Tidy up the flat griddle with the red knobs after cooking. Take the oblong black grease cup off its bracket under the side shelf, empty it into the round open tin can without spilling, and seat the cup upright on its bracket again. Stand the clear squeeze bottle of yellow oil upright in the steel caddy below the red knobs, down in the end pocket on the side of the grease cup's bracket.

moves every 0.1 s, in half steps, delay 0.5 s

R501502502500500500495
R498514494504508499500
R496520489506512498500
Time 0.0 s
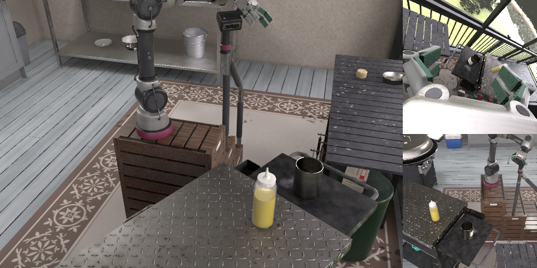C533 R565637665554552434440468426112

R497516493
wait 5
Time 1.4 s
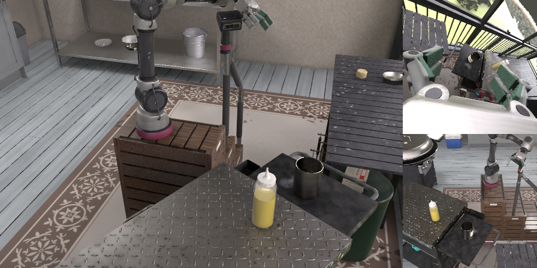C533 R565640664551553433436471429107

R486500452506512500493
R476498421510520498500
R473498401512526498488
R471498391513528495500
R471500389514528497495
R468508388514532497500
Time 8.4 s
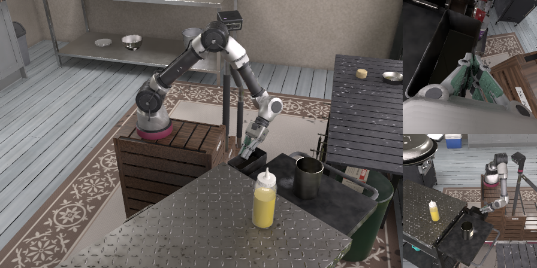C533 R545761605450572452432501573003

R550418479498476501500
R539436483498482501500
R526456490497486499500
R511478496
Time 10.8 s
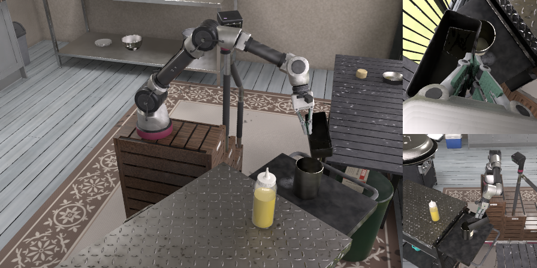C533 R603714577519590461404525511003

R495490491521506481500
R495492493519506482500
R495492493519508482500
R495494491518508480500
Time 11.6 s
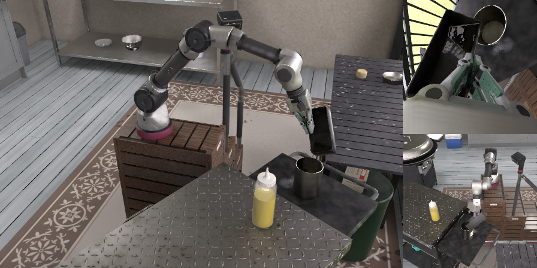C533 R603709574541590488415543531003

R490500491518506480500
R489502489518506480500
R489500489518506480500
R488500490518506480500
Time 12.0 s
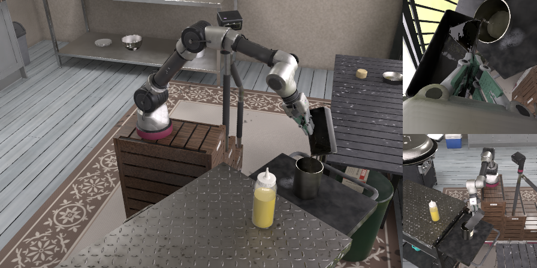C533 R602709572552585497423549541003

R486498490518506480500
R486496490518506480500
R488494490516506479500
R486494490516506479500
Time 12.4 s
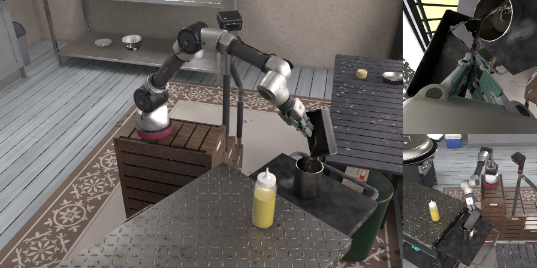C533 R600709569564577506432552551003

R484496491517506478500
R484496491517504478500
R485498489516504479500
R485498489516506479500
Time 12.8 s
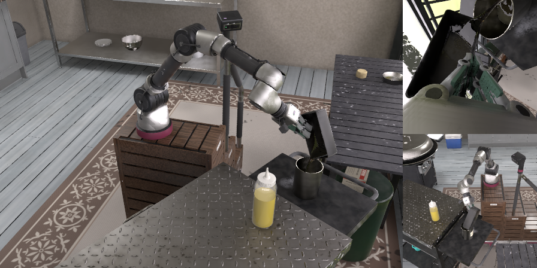C533 R598709567574566512442554561003

R484500491516506479500
R482500492516504479500
R485500493514502480500
R490500497508502488500
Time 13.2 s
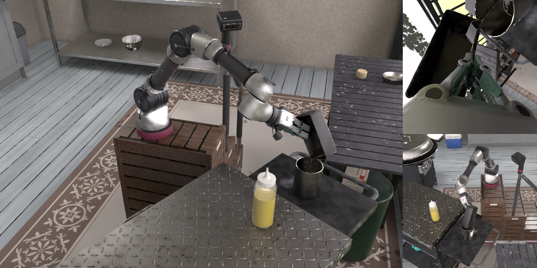C533 R595708564584552516453554570003

hold
R500498504
R499500503499500498500
hold
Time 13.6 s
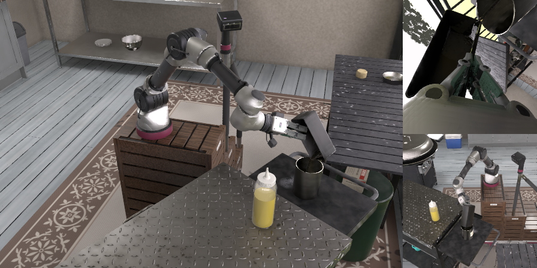C533 R593708562591538517463552577003

hold
hold
hold
hold
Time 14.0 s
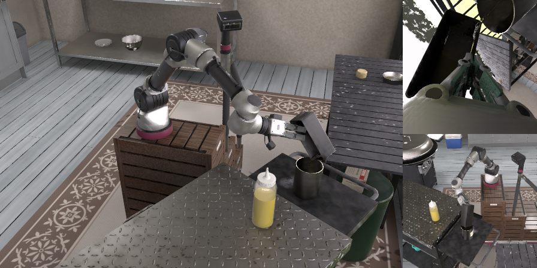C533 R592708562592535518466551579003

R498496505
hold
hold
hold
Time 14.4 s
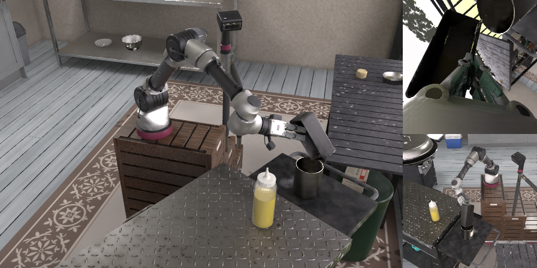C533 R592708561592534518466551579003

hold
hold
hold
hold
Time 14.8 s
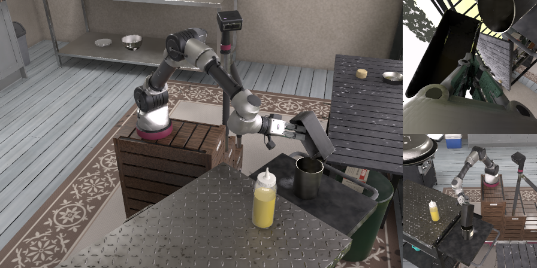C533 R592708562592534518466551579003

hold
hold
hold
hold
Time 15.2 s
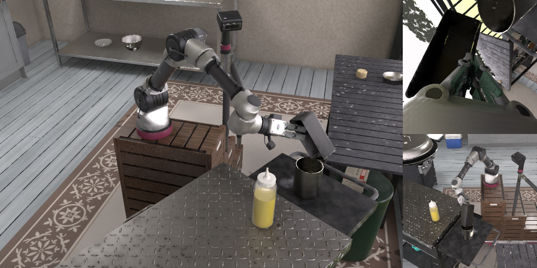C533 R592708562592534518466551579003

hold
hold
hold
hold
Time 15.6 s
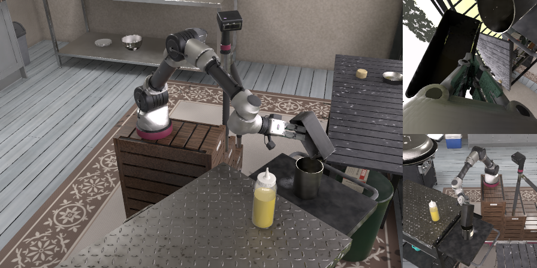C533 R592708562592534518466551579003

hold
hold
hold
hold
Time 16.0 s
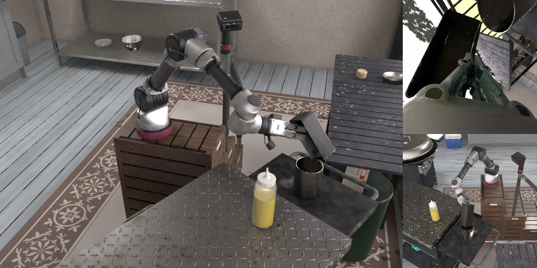C533 R592708562592534518466551579003

hold
R509500512489496515500
R520500520477492530500
R530500529465490543500
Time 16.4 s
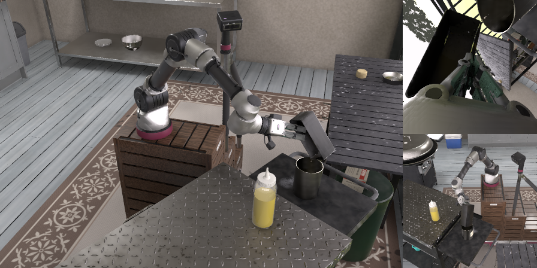C533 R592708562592534518466551579003

R529504530458488548500
R530502534453486550500
R527500532452486548500
R524496534450486549500
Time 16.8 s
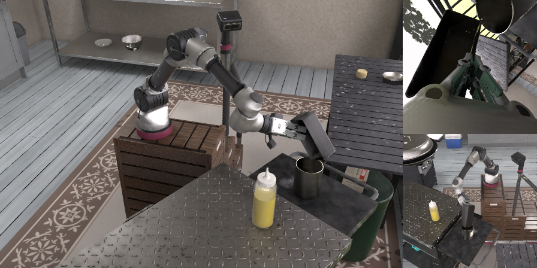C533 R593708563589541518461552576003

R517498534449486547500
R515502533449484545500
R510510531446484544500
R506518526445484542500
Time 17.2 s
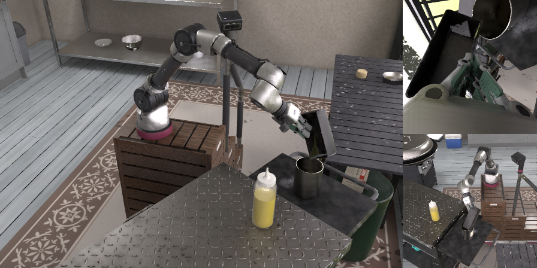C533 R599709568568573510435553555003

R499524524445486542500
R481528524447490542500
R462530529448498539500
R431526539452512538500
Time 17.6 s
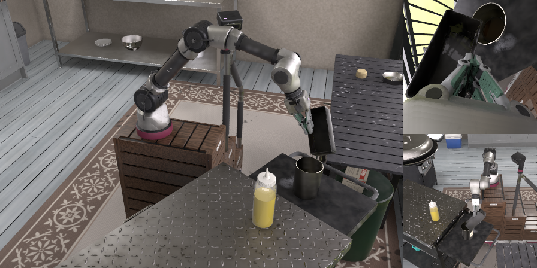C533 R602709574539591487414541530003

R406522546456524536500
R391522552468534527500
R388528554481540518500
R389532551493544509500
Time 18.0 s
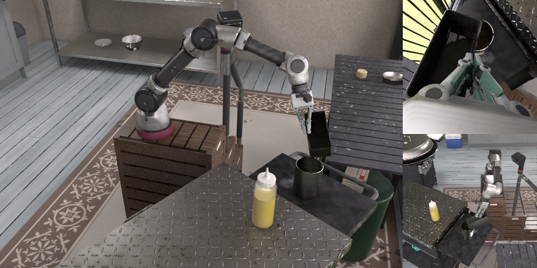C533 R601714578514588455403521511003

R393540551498544505500
R401556549501544502500
R410570545501540502500
R420584537501536502500
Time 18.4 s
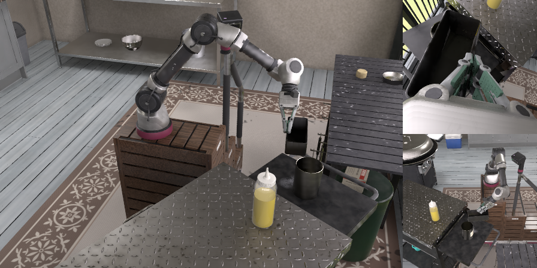C533 R582719587486573433403504525003

R431594533501532502500
R442598528500528500500
R454598524500524500500
R468594517500516500500
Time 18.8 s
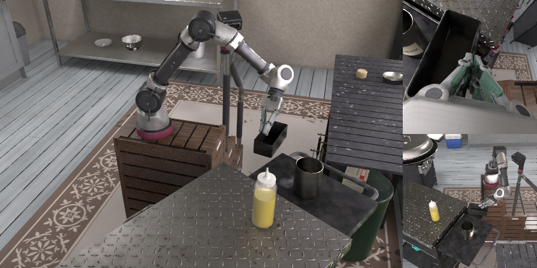C533 R562728597465571439415502552003

R483588511500510500500
R494572507
R498554505
R499528503
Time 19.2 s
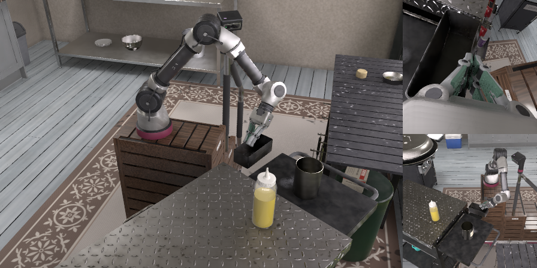C533 R549747603452571448428501569003

R499510503
hold
hold
hold
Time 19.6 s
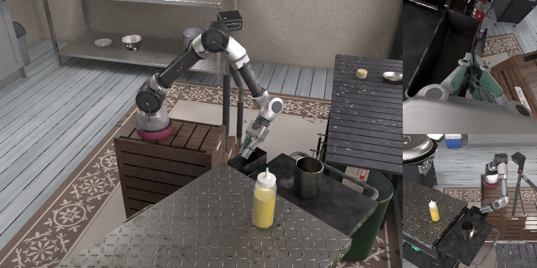C533 R546764605449571452432501573003

hold
hold
hold
hold
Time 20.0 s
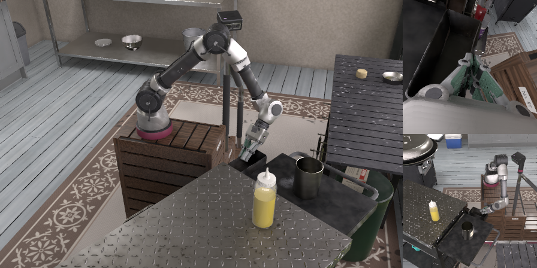C533 R546766605449571452432501573003

hold
hold
hold
hold
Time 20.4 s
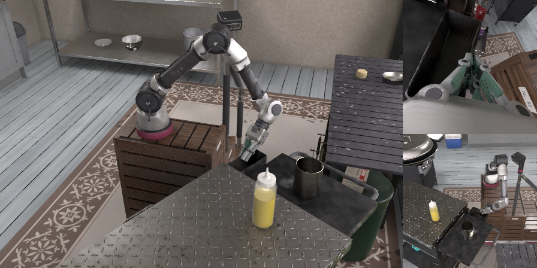C533 R546766605449571452432501573003

hold
hold
hold
hold
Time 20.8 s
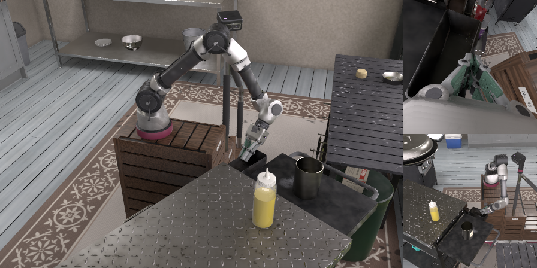C533 R546766605449571452432501573003

hold
hold
hold
hold
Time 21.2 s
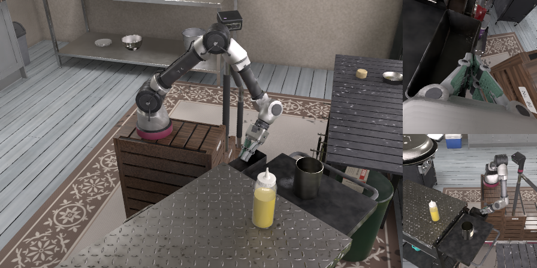C533 R546766605449571452432501573003

hold
hold
hold
hold
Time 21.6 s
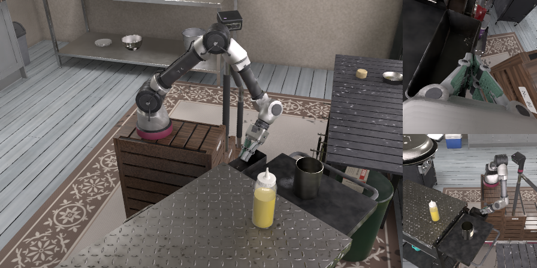C533 R546766605449571452432501573003

hold
hold
R498516501
R497534499
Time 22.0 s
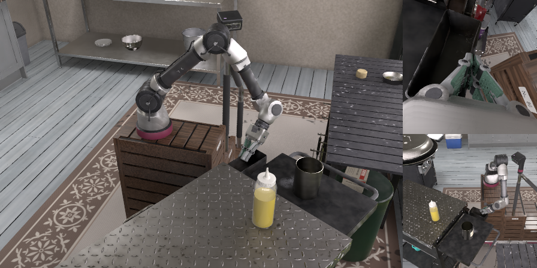C533 R546766605449571452432501573003

R493544494
R490542491
R481530484
R475518480
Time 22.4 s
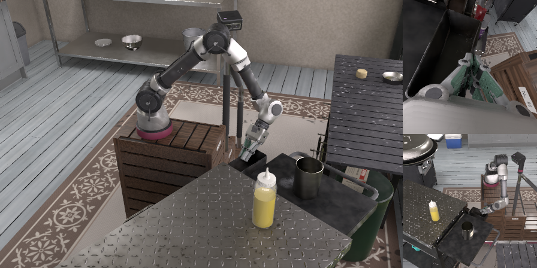C533 R546766605449571452432501573003

R475512480
R479512484500500500522
R489508494
R496502500
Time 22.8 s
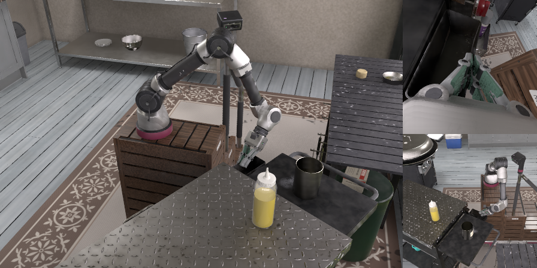C533 R544775603449571452432501573003

hold
hold
hold
hold
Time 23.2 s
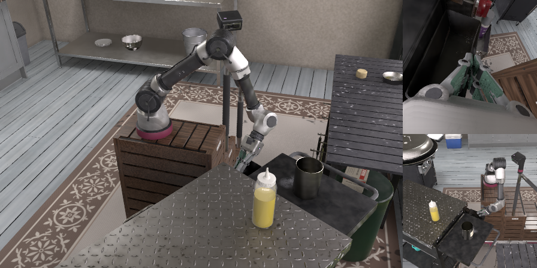C533 R540778599449571452432501573003

hold
hold
hold
hold
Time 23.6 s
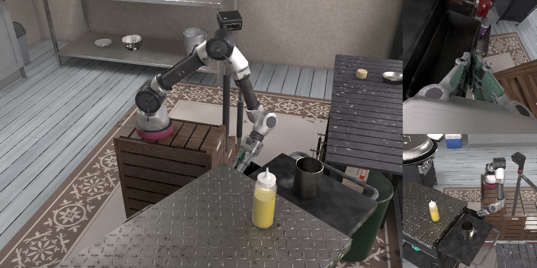C533 R540778599449571452432501573021

hold
R498502501
hold
hold
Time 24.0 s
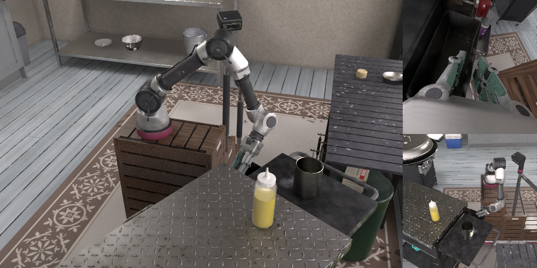C533 R540778599449571452432501573028

hold
R504478505
R507452508499500498500
R511424511496504495500
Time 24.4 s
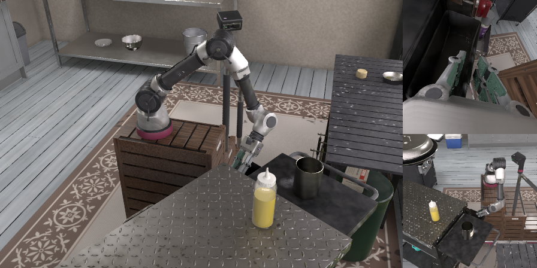C533 R539778599449571452432501573028

R512412508494510490506
R509406495486526473500
R502408478475542456512
R498412467469552446500
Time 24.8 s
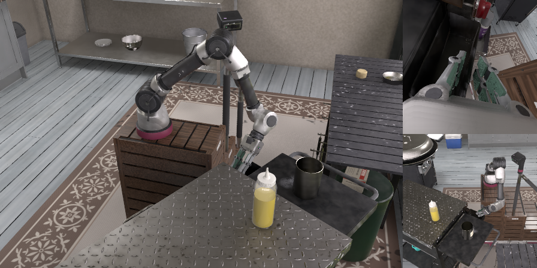C533 R540775599449571452432501573028

R497416463469556441507
R496420461471558440500
R494424457473560440509
R494430455477562440500
